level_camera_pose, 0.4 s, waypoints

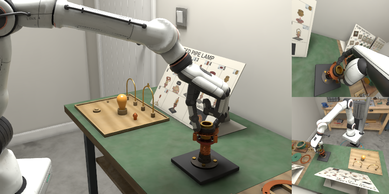R 174 404 864, 0 100 0, 100 0 -9, 21, tips 3 38 176, 36 97 178, 9 64 99, -14 58 89, -30 57 80. Camera 554, 0 35 94, 100 1 0
R544601466500600500600500491021t500500500i500500500m500500500r500500500l500500500

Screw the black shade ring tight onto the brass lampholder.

R544601466500600500600500491011t520504499i486496498l500500499
